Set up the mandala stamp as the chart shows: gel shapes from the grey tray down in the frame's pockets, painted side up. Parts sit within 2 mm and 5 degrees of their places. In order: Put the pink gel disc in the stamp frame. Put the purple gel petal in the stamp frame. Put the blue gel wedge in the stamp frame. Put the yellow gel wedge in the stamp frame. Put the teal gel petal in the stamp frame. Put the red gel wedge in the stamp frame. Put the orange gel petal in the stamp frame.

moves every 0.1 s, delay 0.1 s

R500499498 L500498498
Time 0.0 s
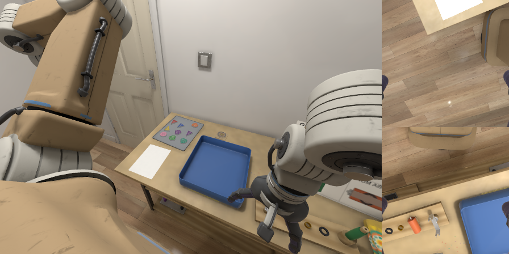C539 R540597281500600500427500568126t500426646i500574647e577517244 L407584353500600500573500432126t500575646i500426647e457500334 E543539

E492500
E471499
E440497
E406495
E376494
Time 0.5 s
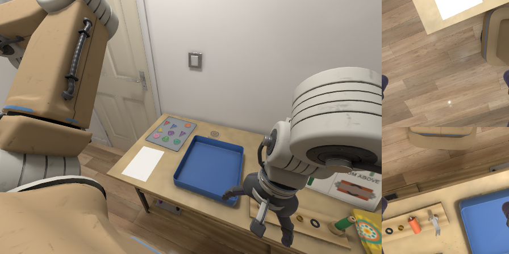C539 R535597284500600500421500561126t500426646i500574647e575517251 L396584344500600500579500439126t500575646i500426647e448500330 E538538

E355493
E345492
E345492
E358493
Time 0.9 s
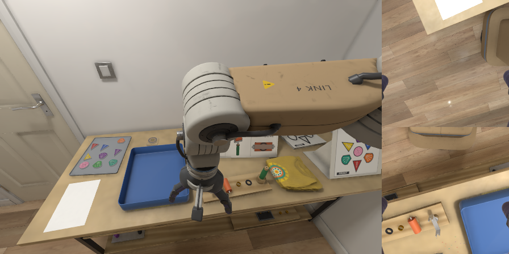C538 R500598294500600500401500511126t500426646i500574647e552517286 L350585273500600500599500489126t500575646i500426647e402501287 E506537

E380494
E411496
hold
hold
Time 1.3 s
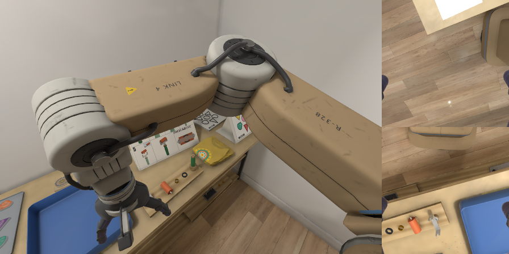C536 R465598284500600500409500458126t500426646i500574647e514518305 L349585189500600500591500542126t500575646i500426647e385502228 E475535

hold
hold
hold
hold
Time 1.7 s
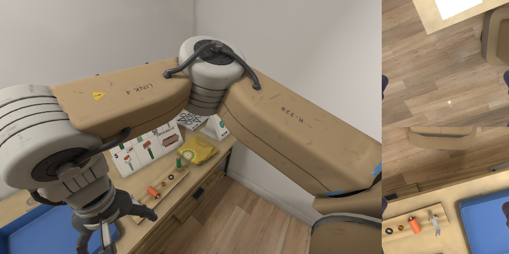C536 R461598281500600500413500450126t500426646i500574647e507518305 L352585177500600500587500550126t500575646i500426647e385502218 E470535

hold
R511502505500503500500t500506500i500493500e506498506
R521505511500507500500t500512500i500488500e515495515
R532508518500511501500t500511500i500489500e525490521
R540511523500513500500t500509499i500490499e531489524
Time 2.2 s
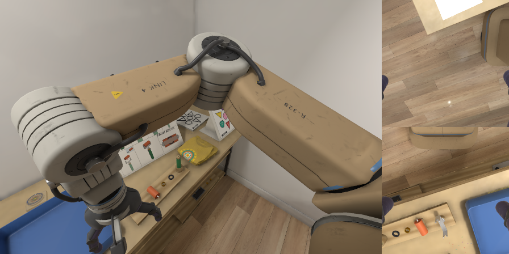C536 R466600284500600500410500456113t500435646i500564647e510517309 L352585177500600500587500550126t500575646i500426647e385502218 E470535

R545513525500514500500t500506500i500489500e534495526
R546513526500515500500t500505500i500491500
R546513526500515499500t500506500i500495500
R546513526500514499500t500505500i500500499
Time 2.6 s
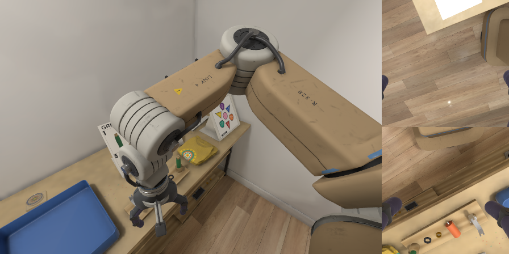C536 R483606295499600500403499475092t500443646i500552647e524515319 L352585176500600500587500550126t500575646i500426647e385502218 E470535

R546513525500514499500t500503501i500488500
R547514526500515500500t500501500i500499500
R546514526500515500500i500497500e546510517
R546513526500514499500t500502499i500504500
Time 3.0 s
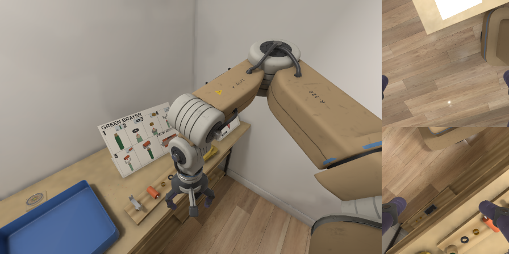C536 R501612305499600500400499496083t500447647i500547647e542520329 L352585176500600500587500550126t500575646i500426647e385502218 E470535

R546513526500514499500
R545513525500514500500t500501500
R545514526500514500500
R545513525500514499500
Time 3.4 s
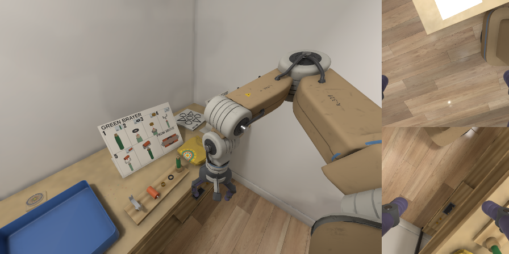C536 R520618316499600500401499516084t500449646i500550647e563525334 L352585176500600500587500550126t500575646i500426647e385502218 E470535

R545513525501514499500
R545513526501514500500e548513489
R545513526501514500500e546512486
R545513526501515500500e541513484
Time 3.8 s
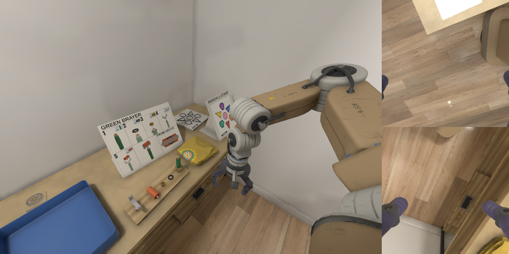C536 R537623327499600500406499535084t500449646i500550647e584532331 L352585176500600500587500550126t500575646i500426647e384502217 E470535

R545513525500515499500
R543513524500514499500
R535510519501512500500
R527507515501510500500
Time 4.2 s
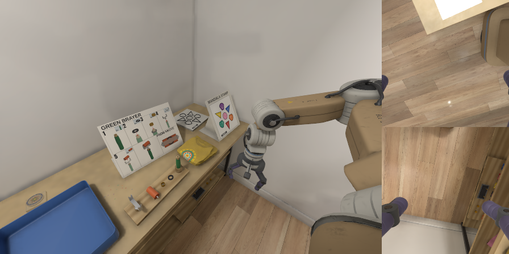C536 R555630337500600499415500553084t500449646i500550647e600538324 L352586176500600500587500550126t500575646i500426647e384502218 E470535

R515503508
hold
hold
hold
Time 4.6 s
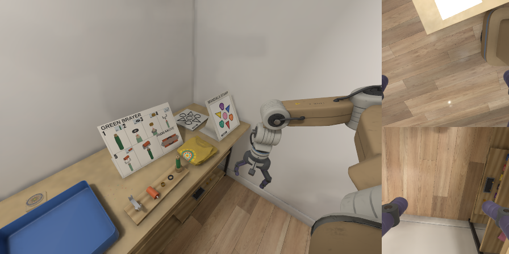C536 R560631340499600500419500559084t500449646i500550647e605540321 L352585176500600500587500550126t500575646i500426647e384502218 E470535

hold
hold
hold
R500498499
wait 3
B500500501
B501501506
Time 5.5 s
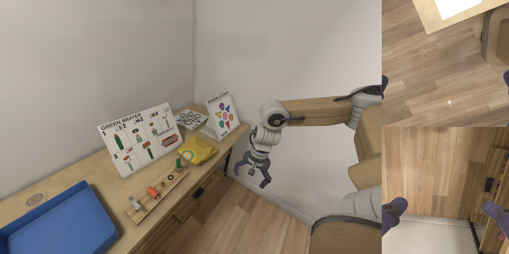C536 R560631340500600500419500559084t500449646i500550647e605540321 L352585176500600500587500550126t500575646i500426647e384502218 E470535

B503503513
R500498499 B505505520
B506506526
B507508533
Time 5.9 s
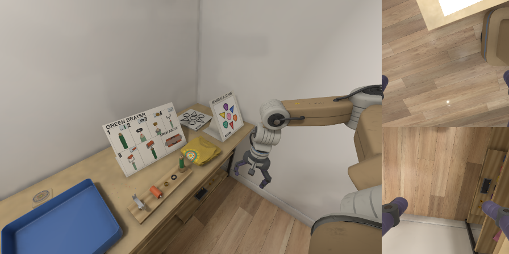C536 R560631340500600500419500559084t500449646i500550647e604540321 L351585176500600500587500550126t500575646i500426647e384502218 E470535

B509510539
B510511546
B511512552
B512514557
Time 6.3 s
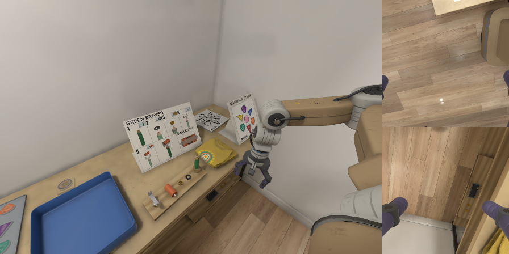C536 R560631340500600500419500559084t500449646i500550647e604540321 L352585176500600500587500550126t500575646i500426647e384502218 E470535

B514516563
B515517568
B515517571
B516518576
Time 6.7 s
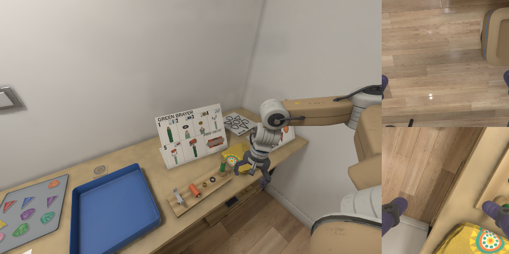C536 R560631340500600500419500559084t500449646i500550647e604540321 L352585176500600500587500550126t500575646i500426647e384502218 E470535

B517519579
B517521582
B518521584
B519522589
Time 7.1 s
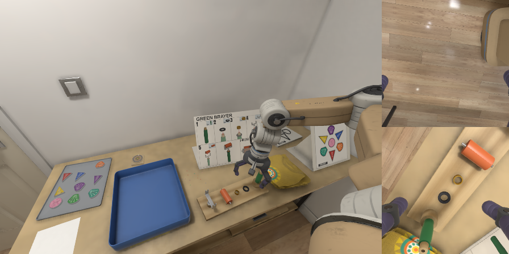C536 R560631340500600500419500559084t500449646i500550647e604540321 L352585176500600500587500550126t500575646i500426647e384502217 E470535

B519522589
B519523590
B519523591
B519523591
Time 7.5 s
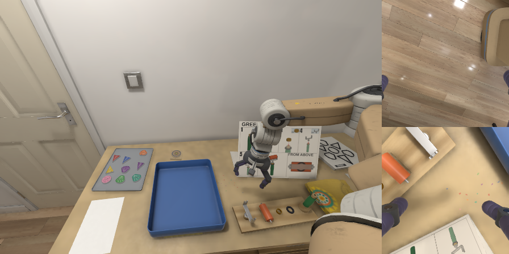C536 R560631340500600500419500559084t500449646i500550647e604540321 L352585176500600500587500550126t500575646i500426647e384502217 E470535

B518522589
B518522589
B518521586
B518521585
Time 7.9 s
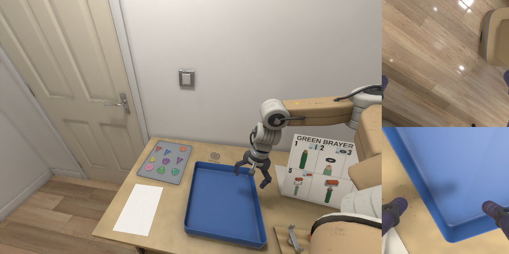C536 R560631340500600500419500559084t500449646i500550647e605540321 L352585176500600500587500550126t500575646i500426647e384502217 E470535

B517520582
B516519576
B516518574
B515517569
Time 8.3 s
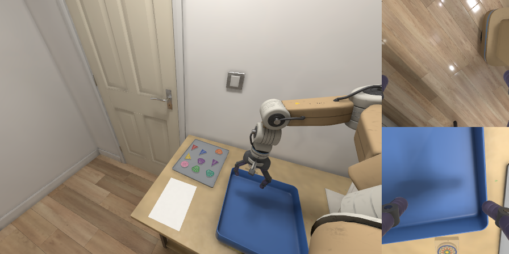C536 R560631340500600500419500559084t500449646i500550647e605540321 L352585176500600500587500550126t500575646i500426647e384502217 E470535

B514516566
B513515559
L501499499 B512513555
B510512548
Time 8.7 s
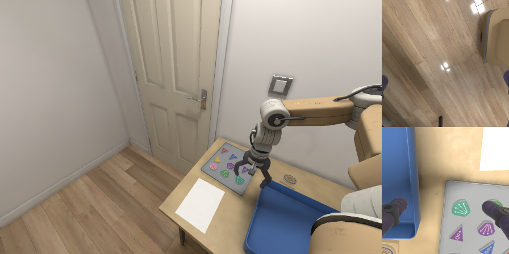C536 R560631340500600500419500559084t500449646i500550647e605540321 L352585176500600500587500550126t500575646i500426647e384502217 E470535

B509510542
B508508536
B507507530
B505506523
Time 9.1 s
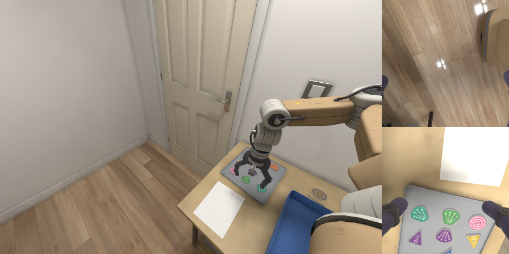C536 R560631340500600500419500559084t500449646i500550647e605540321 L352586176500600500587500550126t500575646i500426647e384502218 E470535

B504504516
B502502509
hold
hold
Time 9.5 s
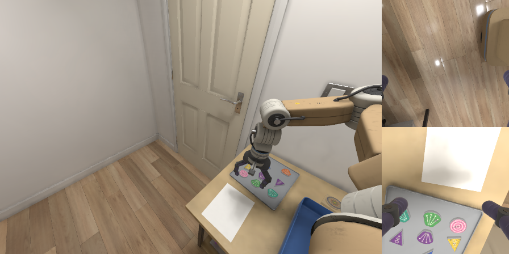C536 R560631340500600500419500559084t500449646i500550647e605540321 L352586176500600500587500550126t500575646i500426647e384502218 E470535

hold
hold
hold
hold
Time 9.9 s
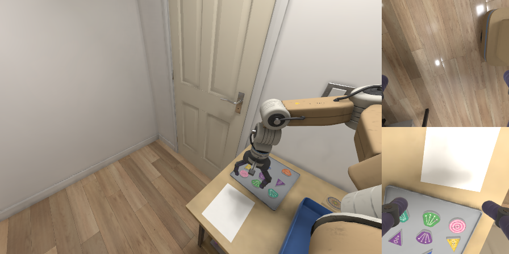C536 R560631340500600500419500559084t500449646i500550647e605540321 L352586176500600500587500550126t500575646i500426647e384502218 E470535

hold
R504505507t500505500i500496500
R507512516t500512500i500488500
R511521527t500511500
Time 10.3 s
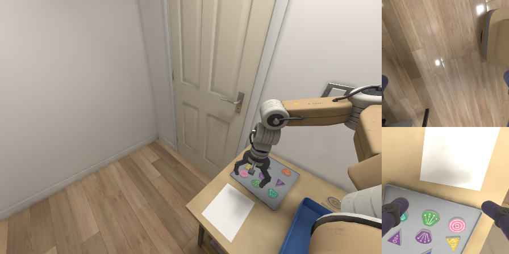C536 R561633342500600500419500559079t500452646i500548647e604540321 L352586176500600500587500550126t500575646i500426647e384502218 E470535

R514526535500499500500t500507500i500495500
R516530540t500503500i500495500
R516531541t500502499i500494499
R516531541t500512498i500480497
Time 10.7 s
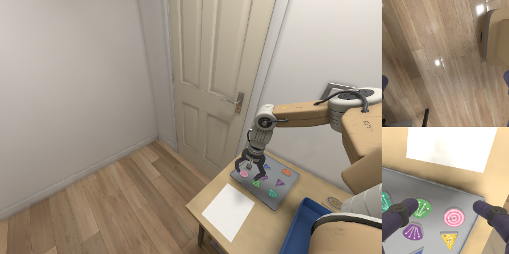C536 R566644357500600499419501558060t500462646i500538647e599543325 L352586176500600500587500550126t500575646i500426647e384502218 E470535

R515531538502499500500t500506499i500492499
R512527531t500498501i500505501
R509520522
R505511512i500507501
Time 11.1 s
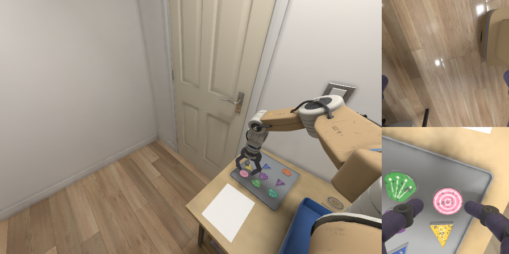C536 R571656371500600499418500557050t500466646i500532646e588551330 L352585176500600500587500550126t500575646i500426647e384502217 E470535

hold
hold
hold
R500505499
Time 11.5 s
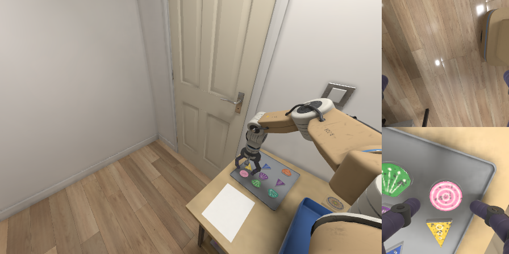C536 R572658373500600500418500557056t500463646i500536647e585554331 L352586176500600500587500550126t500575646i500426647e384502217 E470535

R500511500
R500513500
R500511499
R500508499
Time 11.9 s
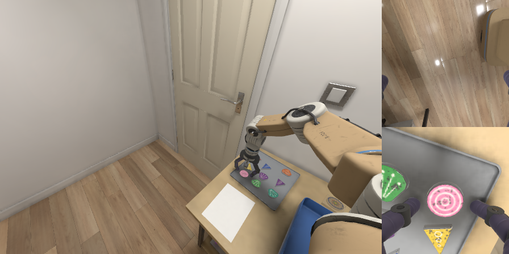C536 R572663374500600500418500557056t500463646i500536647e583557331 L352586176500600500587500550126t500575646i500426647e384502217 E470535

R501505499
R501502499
hold
hold
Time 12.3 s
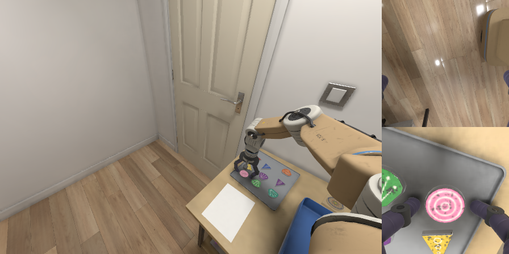C536 R572665374500600500418500557056t500463646i500536647e582559331 L352586176500600500587500550126t500575646i500426647e384502217 E470535

hold
Rt500505500i500495500
hold
Rt500505500i500495500
Rt500505500i500495500
Rt500506500i500495500
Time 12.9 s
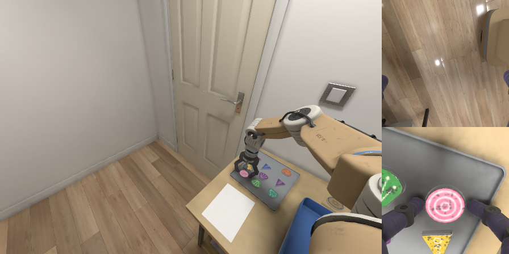C536 R572665374500600500418500557047t500468646i500532647e582559331 L352586176500600500587500550126t500575646i500426647e384502217 E470535

Rt500502499i500497499
Rt500505498i500491498
Rt500508497i500486496
Rt500509498
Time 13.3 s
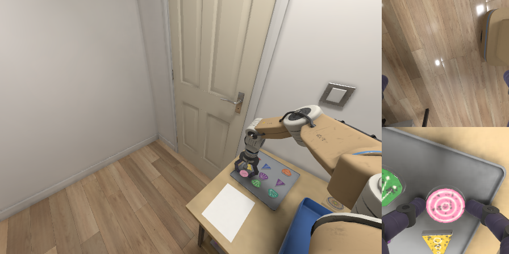C536 R572665374500600500418500557043t500470646i500530647e582559331 L352586176500600500587500550126t500575646i500426647e384502217 E470535

Rt500509498i500486497
hold
hold
R500492499
R500484498
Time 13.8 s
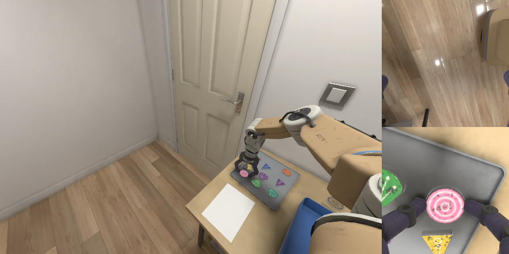C536 R572665374500600500418500557042t500471646i500529646e582559331 L352586176500600500587500550126t500575646i500426647e384502217 E470535

R498471496500502500500
R494462491500504500500
R483462481500507500500
R473468469499509500500
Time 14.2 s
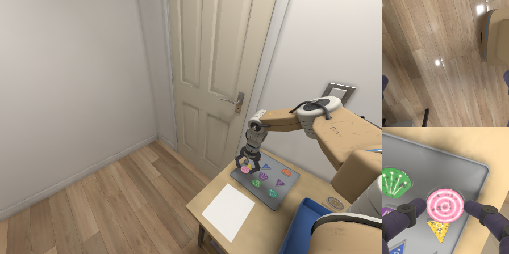C536 R570653371500600501420499561041t500471646i500529646e587552330 L352586176500600500587500550126t500575646i500426647e384502217 E470535

R467476462499509500500
R465481460499509500500
R464484460499509500500
R466485461499509500500
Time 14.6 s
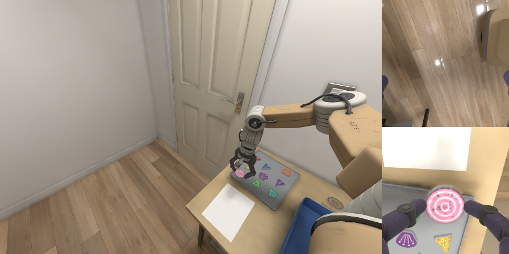C536 R557644357500600501429499570041t500471646i500529646e593547328 L352586176500600500587500550126t500575646i500426647e384502218 E470535

R472487467499508500500
R480491476499506500500
R489495486
hold
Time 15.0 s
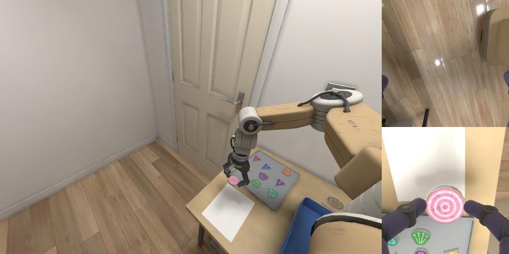C536 R546640345501600501436500577041t500471646i500529646e591546329 L352586176500600500587500550126t500575646i500426647e384502218 E470535

R500499498
hold
hold
B498499500
B494497499
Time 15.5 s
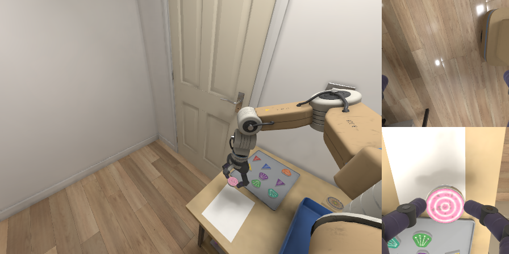C536 R546640344501600500436500577041t500471646i500529646e591546330 L352586176500600500587500550126t500575646i500426647e384502218 E470535

B489495497
B483493496
B479491495
B474489494
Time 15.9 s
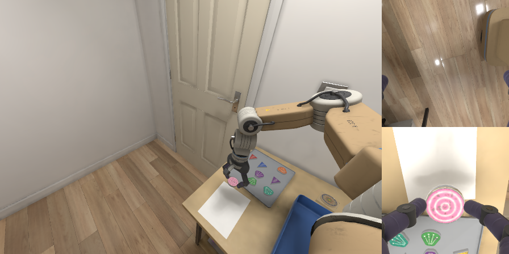C536 R546640344501600500436500577041t500471646i500529646e590546330 L352586176500600500587500550126t500575646i500426647e384502218 E470535

B469486493
B464484492
B460483491
B457481490
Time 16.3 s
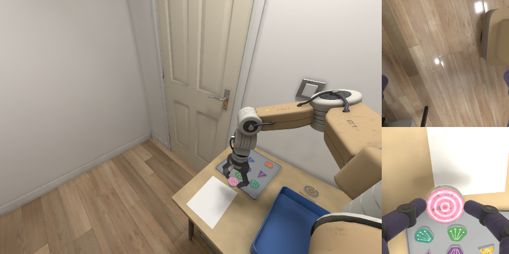C536 R546640344501600500436500577041t500471646i500529646e589546331 L352586176500600500587500550126t500575646i500426647e383502218 E470535

B453479489
B448478489
B444476488
B443475487
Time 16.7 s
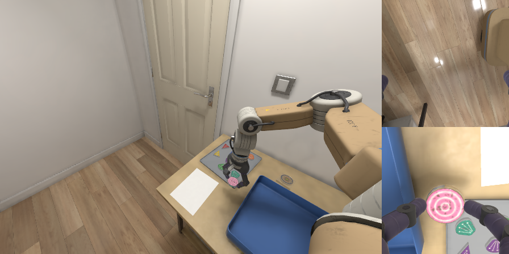C536 R546640344500600500436500577041t500471646i500529646e588546331 L352585176500600500587500550126t500575646i500426647e382502218 E470535

B438473486
B436473485
B434472485
B432471485
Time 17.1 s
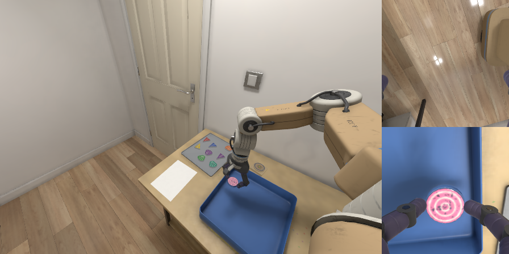C536 R546640344501600500436500577041t500471646i500529646e587546332 L352586176500600500587500550126t500575646i500426647e381502219 E470535

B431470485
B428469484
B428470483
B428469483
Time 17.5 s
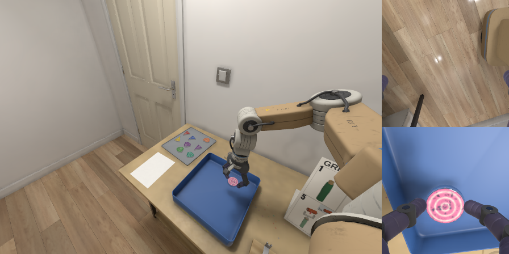C536 R546640344500600500436500577041t500471646i500529646e587546332 L352585176500600500587500550126t500575646i500426647e381502219 E470535

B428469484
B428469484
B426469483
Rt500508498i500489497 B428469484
